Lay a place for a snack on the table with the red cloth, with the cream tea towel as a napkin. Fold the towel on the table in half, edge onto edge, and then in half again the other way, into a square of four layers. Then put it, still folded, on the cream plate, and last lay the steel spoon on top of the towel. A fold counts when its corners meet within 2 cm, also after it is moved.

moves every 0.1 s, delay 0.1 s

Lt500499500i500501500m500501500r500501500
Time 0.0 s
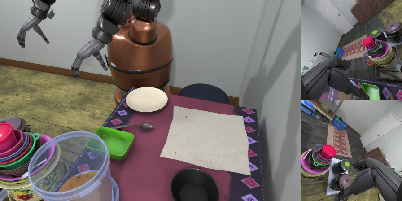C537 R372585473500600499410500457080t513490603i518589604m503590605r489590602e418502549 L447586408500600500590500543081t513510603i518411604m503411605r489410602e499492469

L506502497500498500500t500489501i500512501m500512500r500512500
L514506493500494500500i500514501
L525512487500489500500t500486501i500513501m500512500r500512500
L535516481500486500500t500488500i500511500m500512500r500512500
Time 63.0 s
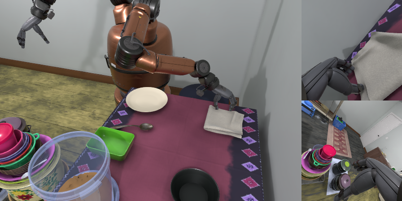C537 R372585473500600499410500457080t513490603i518589604m503590605r489590602e418503549 L578649432513599496406514530044t513489605i518433605m503432605r489432603e477582436

L496499501
L496499501
L496500501
hold
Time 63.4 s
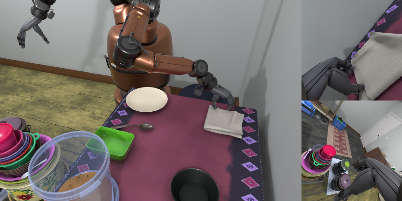C537 R372585473500600499410500457080t513490603i518589604m503590605r489590602e418503549 L576649432513599496406514530044t513489605i518433605m503432605r489432603e475582437

L499500501
hold
hold
L500499500
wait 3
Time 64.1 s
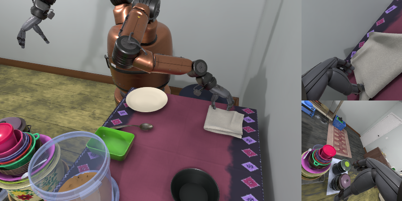C537 R372585473500600499410500457080t513490603i518589604m503590605r489590602e418503549 L575649432513599496406514530044t513489605i518433605m503432605r489432603e474582437

L502487500500502501500
L506476501500505501500
L517481502501515502500
L528492503503525504500
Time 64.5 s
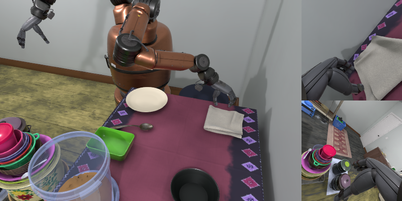C537 R372585473500600499410500457080t513490603i518589604m503590605r489590602e418503549 L577642432512599495408513536044t513489605i518433605m503432605r489432603e476579436

L534499503504530505500
L534501503503531505500
L532501503503530504500
L529500503502527504500
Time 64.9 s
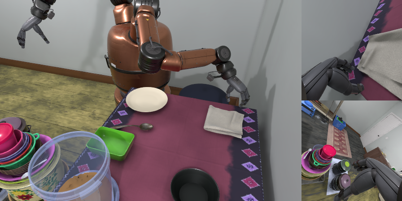C537 R373585473500600499410500457080t513490603i518589604m503590605r489590602e418503549 L591642434504600498432504573044t513489605i518433605m503432605r489432603e498588436

L521501503502520503500
L513500502501513502500e527496506
L506500500500506501500
hold
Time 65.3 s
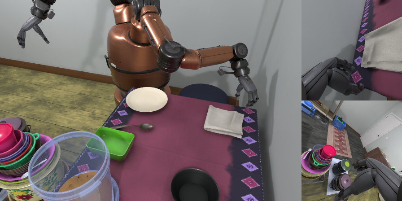C537 R372585473500600499410500457080t513490603i518589604m503590605r489590602e418503549 L599642435500600500453500588044t513489605i518433605m503432605r489432603e516589440

L500500500500500500500
hold
L498499500500499500500t500499500r500502499
L489497496500494500500t500493499i500504500m500502500
L478495490499487499500t500499500i500501500m500500501r500502500
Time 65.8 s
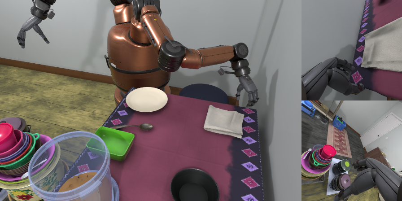C537 R373585473500600499410500457080t513490603i518589604m503590605r489590602e418503549 L599642435500600500452500588044t513489605i518433605m503432605r489433602e517589440

L465492485499480498500t500490499i500506500m500503500
L456490482499475498500t500502500i500499500m500501500e432483487
L451490480499474499500i500499500e427480493
L451492480499474499500
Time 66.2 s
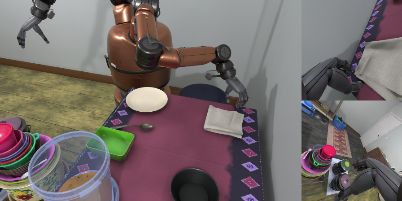C537 R372585473500600499410500457080t513490603i518589604m503590605r489590602e418503549 L583639428502600498428503569036t513483604i518436605m503434605r489434602e496583435

L452498481499476498500
L455504482500480498500
L464507485500486499500
L475507489500492499500
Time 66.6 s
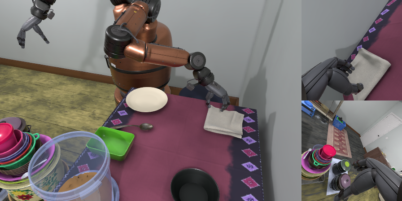C537 R372585473500600499410500457080t513490603i518589604m503590605r489590602e418503549 L562639420504600498409505542040t513487604i518434605m503434605r489434602e468572436

L488504494500496500500
hold
L500500500
hold
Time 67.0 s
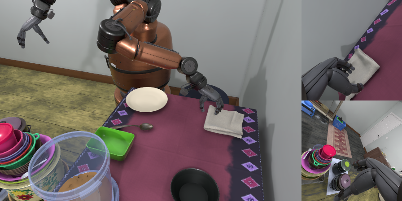C537 R372585473500600499410500457080t513490603i518589604m503590605r489590602e418503549 L558640417505600498407505536040t513487604i518434605m503434605r489434602e462567438

L500501501
L501508502
L502515503500499500500
L502516502
L502513502
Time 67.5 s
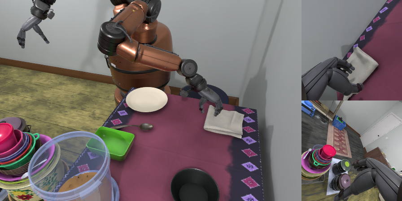C537 R372585473500600499410500457080t513490603i518589604m503590605r489590602e418503549 L558644418505600498407505536040t513487604i518434605m503434605r489434602e463570438

L501510502
L500508501
L500506500
L501504500
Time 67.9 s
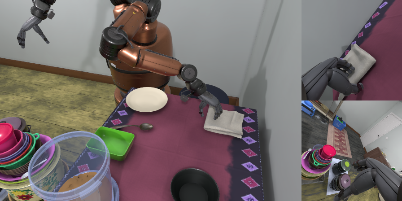C537 R372585473500600499410500457080t513490603i518589604m503590605r489590602e418503549 L558649419505600498407505536040t513487604i518434605m503434605r489434602e463574439

L501504500
L500504500
L500504501
L500504500
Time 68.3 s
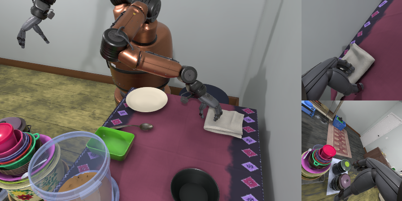C537 R372585473500600499410500457080t513490603i518589604m503590605r489590602e418503549 L558650419505600498407505536040t513487604i518435605m503434605r489434602e464576439

L500504500
hold
Lt500500501
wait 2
Lt499500501
hold
Lt500496499i500502500m500501500r500506500
L499504501t501485497i500508499m500504499
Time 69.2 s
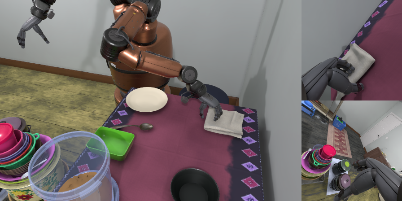C537 R372585473500600499410500457080t513490603i518589604m503590605r489590602e418503549 L559650419504600498407505536040t513487605i518435605m503434605r489434602e464575439

Lt502473492i500515497m500508498
L500503500t503469490i500518496m500510498r500503500
Lt502476491i499517496m500510498r500504500
L499503500t501489496m500507499r500506500
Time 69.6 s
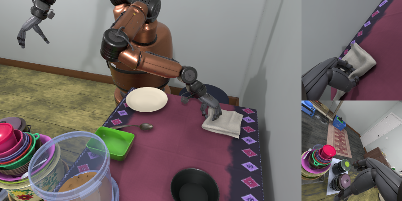C537 R372585473500600499410500457080t513490603i518589604m503590605r489590602e418503549 L559651419505600498407505536009t514465599i518446603m503441603r489440602e464576439

Lt499500501i500506499m500504500r500507500
L500503501t499503503i500504500m500501501r500506500
L500504501t499506503i500503500r500505500
Lt499507503i500501500m500500501
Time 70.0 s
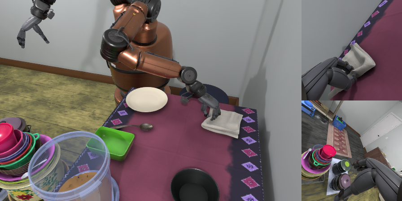C537 R372585473500600499410500457080t513490603i518589604m503590605r489590602e418503549 L559651419505600498407506536001t514462599i517449603m503447603r489447603e464576439

Li500500501
Lt499507502i500497501m500498501r500498500
Lt499510503i500494502m500496502r500494500
Lt500510502m500495501r500493500
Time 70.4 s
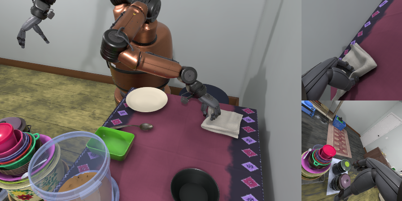C537 R372585473500600499410500457080t513490603i518589604m503590605r489590602e418503549 L559651419505600498407506536008t513469602i517450604m503448604r489449603e464576439

Li500493502m500495502
Lt500507501i501492502m500495502
L499504500t500507501i501492502m500496502
Lt500507501i501491501m500496501
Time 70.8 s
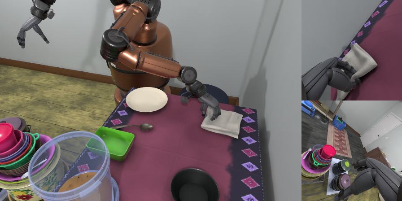C537 R372585473500600499410500457080t513490603i518589604m503590605r489590602e418503549 L559650419505600498407506536016t513475604i517447604m504445604r489442603e464576439

L500504500t500497500i500499500m500499500r500507499
Lt501486496i500507498m500503499
Lt502475491i499514496m500507498
Lt503470486i499518494m500509497
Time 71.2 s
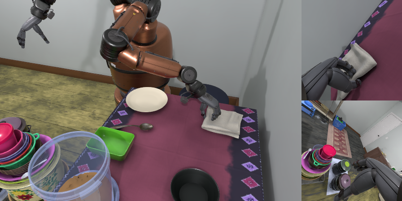C537 R372585473500600499410500457080t513490603i518589604m503590605r489590602e418503549 L558650419505600498407505536018t513475604i518445605m504444604r489447602e464576439

Lt503479490
Lr500501500
Li500515494m500505498r500502500
Lt503483491i500516494m500506498r500503500
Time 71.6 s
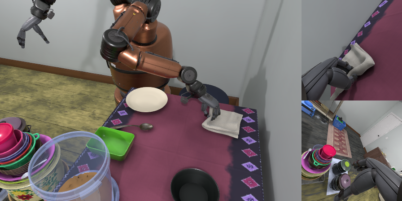C537 R372585473500600499410500457080t513490603i518589604m503590605r489590602e418503549 L559650419505600498407506536000t513461600i517449604m503449603r489449602e464576439

L499504500i499517494m500507498
Lt502482490
Li498518493m501507498r500502500
Lt503481490m501507498
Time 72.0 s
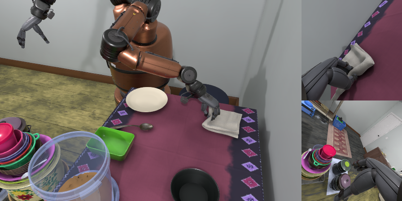C537 R372585473500600499410500457080t513490603i518589604m503590605r489590602e418503549 L559650418505600498407506536000t513461600i517449605m503450604r489452602e464576439

Lt503480490r500502500
Li501519492m500507497
Lt504480489
Lt504480489m500508497r500501500
hold
L496503504500501499500
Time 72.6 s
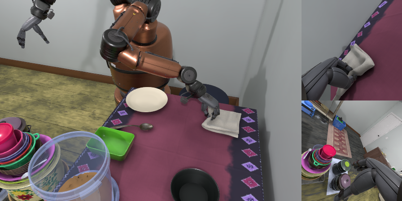C537 R372585473500600499410500457080t513490603i518589604m503590605r489590602e418503549 L558650418505600498407506536000t512461601i514449605m503451604r489454602e463576439

L488499508499503496500r500501500
L479494512497505493500t504479489i503520492
L473489514496506490500
L471487515496506491500i503521492
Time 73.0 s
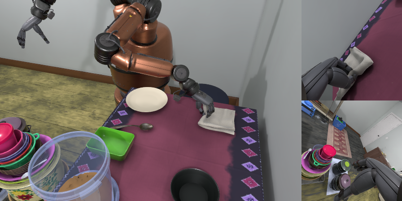C537 R373585473500600499410500457080t513490603i518589604m503590605r489590602e418503549 L552649422513599494410514540000t512461601i513448605m503451604r489455602e455581444

L470488515497504493500t505479488m501508497r500501500
L469491516498502496500i502522491m501509496
L467494517t502478487r500502500
L467494518
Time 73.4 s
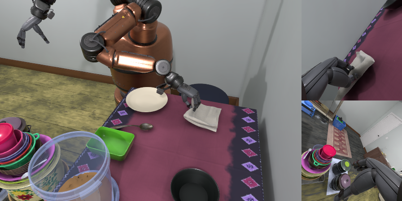C537 R372585473500600499410500457080t513490603i518589604m503590605r489590602e418503549 L539644429521597489414524544000t516461601i519449606m503453604r489455602e438586459

L467494517e472486530
L468495516e474488533
L468496517501500500500e476485534
L469496516e479486535
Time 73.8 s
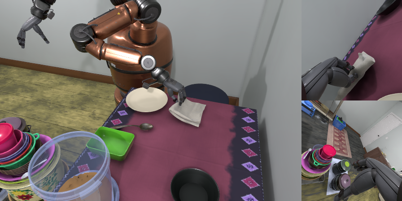C537 R372585473500600499410500457080t513490603i518589604m503590605r489590602e418503549 L525642436521597489414524544000t516461601i520449606m503453604r489457602e426581473

L471498515e482484532
L472499515e485483531
L472500514500500500500e487482531
L473500514e489475525
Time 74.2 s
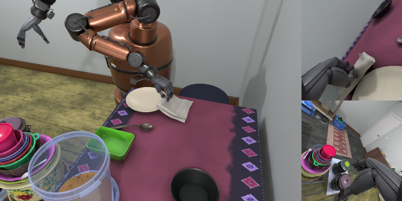C537 R372585473500600499410500457080t513490603i518589604m503590605r489590602e418503549 L512641443521597490414523544000t516461601i520449606m503453604r489457602e418574488

L473500514e492469519
L473501514e494470518
L473501513e495471518
L474501513e498473515
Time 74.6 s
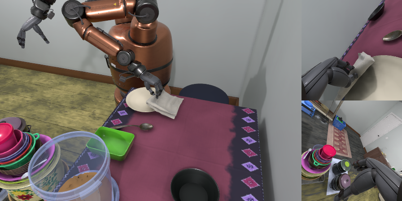C537 R372585473500600499410500457080t513490603i518589604m503590605r489590602e418503549 L500642449521597490413524544000t516461601i520449606m503453604r489457602e414562498

L475502512e500476512
L478504511
L481505510
L483506509
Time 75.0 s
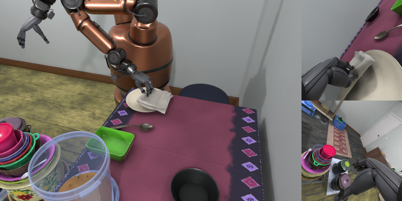C537 R372585473500600499410500457080t513490603i518589604m503590605r489590602e418503549 L490643454521597490413523544000t516461601i520449606m503453604r489457602e413552504

L485507508
L486507507e499499510
L486507507500501500500e499500511
L490505506e500499505
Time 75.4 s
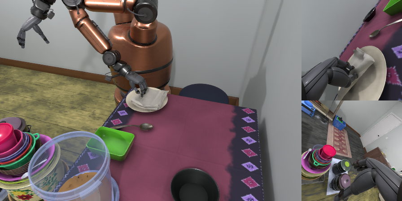C537 R372585473500600499410500457080t513490603i518589604m503590605r489590602e418503549 L483646458521597490413523544000t516461601i520449606m503453604r489457602e414549507

L496502502e500499501
hold
L500500500
hold
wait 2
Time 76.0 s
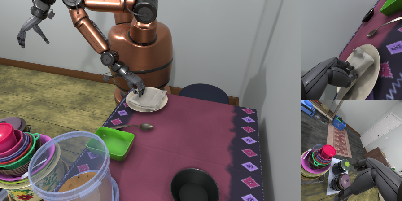C537 R372585473500600499410500457080t513490603i518589604m503590605r489590602e418503549 L481647459521597490414523545000t516461601i520449606m503453604r489457602e413549508

Le500502502
L499500499
L495500498e500499502
L494499498t501480488i497520491m501506497r500499500e500498503
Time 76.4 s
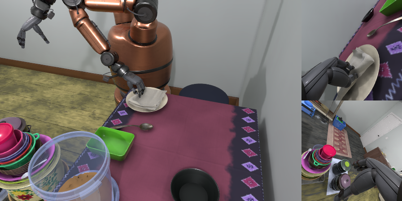C537 R372585473500600499410500457080t513490603i518589604m503590605r489590602e418503549 L481647459521597490414523545000t516461601i520449606m503453604r489457602e413549509

L496499499t499493496i497511495m500499499r500494501e500498502
Lt497511502i499498499m500491501r500487500
Lt498519503i500493499m500488501r501489500
Lt498521503i501492500m500489501r501492499
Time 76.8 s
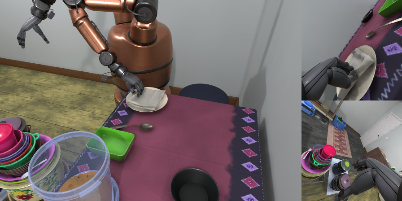C537 R372585473500600499410500457080t513490603i518589604m503590605r489590602e418503549 L479647458521597490414523545003t514464602i517449605m503449604r489449602e413548509

Lt499514502m500494501r500494500
Lt500505500i500498500m500498500
hold
Lt500499500r500499500
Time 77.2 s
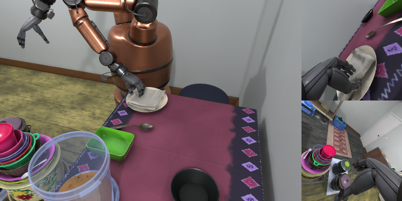C537 R372585473500600499410500457080t513490603i518589604m503590605r489590602e418503549 L479647458521597490414523545027t513480604i518441605m503441605r489441602e413548509

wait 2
R500498500 L501499500
R500494500e500494500 L501494500e500494499
R500487500e500487500 L500487500e500487499
R501480500e500481500 L500480500e500480500
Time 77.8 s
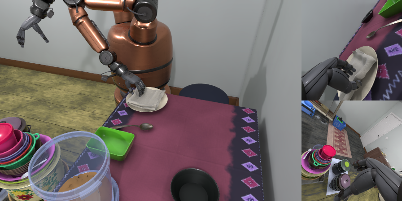C537 R372583473500600499410500457080t513490603i518589604m503590605r489590602e418502549 L479645458521597490414523545026t513480604i518442605m504441605r489441602e414547509

R501475500e500478502 L500475500e501475501
R500473501e500477502 L500474501e501474501
R500477501e500478501 L500477501e500477500
R500479500e500479500 L500478500e500478500
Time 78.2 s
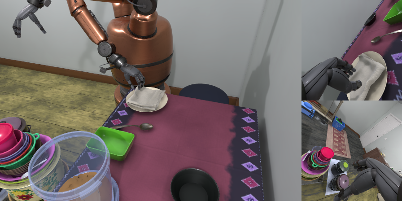C537 R372572473500600499410500457080t513490603i518589604m503590605r489590602e418493550 L479634458521597490414523545026t513480604i518442605m504441605r489441602e414537509

R500480500e500480499 L500479500e500479500
R500479500e500480500 L500480500e500480500
R500480500e500480500 L500481500e500481500
R500480500e500480500 L501480500e500481500
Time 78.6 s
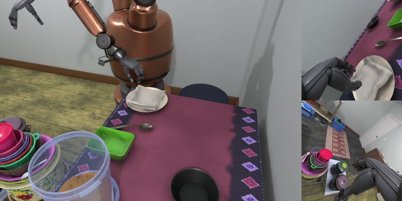C537 R372563473500600499410500457080t513490603i518589604m503590605r489590602e418484550 L479625458521597490414523545026t513480604i518442605m504441605r489441602e414528509

R500481500e500480499 L501480500e500481500
R501480500e500479500 L500480500e500480500
R501482500e500480499 L500482500e500482500
R500487501e500483498 L500487500e499487499
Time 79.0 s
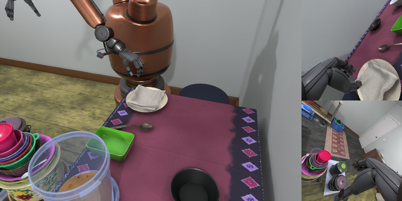C537 R372555473500600499410500457080t513490603i518589604m503590605r489590602e418475549 L479617458521597490414523545026t513480604i518442605m504441605r489441602e414519509

R500494500e500491498 L500494500e499494499
Le500500500
hold
hold
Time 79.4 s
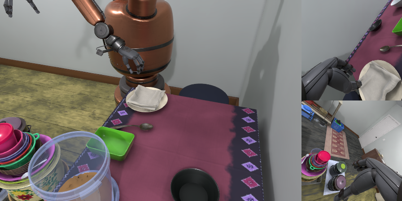C537 R372553472500600499410500457080t513490603i518589604m503590605r489590602e418470549 L479615458521597490414523545026t513480604i518442605m504441605r489441602e413516509

hold
hold
L502499500
L505499501500499498500
L510498501501498496500
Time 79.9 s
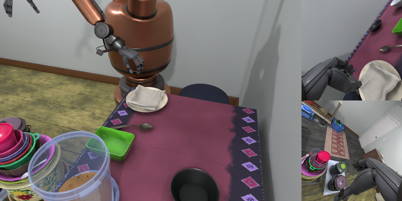C537 R372553472500600499410500457080t513490603i518589604m503590605r489590602e418470549 L479614458521597490414523545026t513480604i518442605m504441605r489441602e413516509

L514498502503498494500
L516498503505499493500e501501485
L519498505507500492500e502500480
L522497505509500491500e503502477
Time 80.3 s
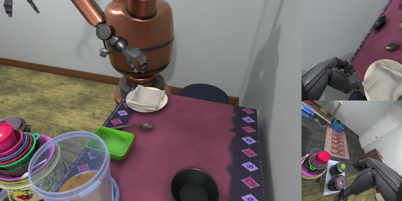C537 R372553473500600499410500457080t513490603i518589604m503590605r489590602e418470549 L485614459529595494415529544026t513480604i518442605m504441605r489441602e414517505

L525496505510500490500e504503475
L527496505511501489500e506505471
L528495505512502489500e508505469
L529494504513502489500e510504466
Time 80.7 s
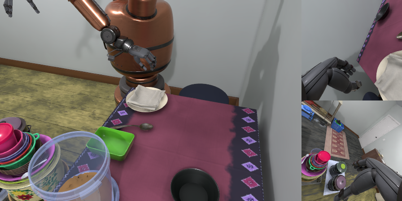C537 R372553473500600499410500457080t513490603i518589604m503590605r489590602e418470549 L496612462543590508420534549026t513480604i518442605m504441605r489441602e415519494

L530494503514503488500e513504462
L530495501515504489500e516504460
L529496499515506491500e519507462
L529498498515507492500e520506462
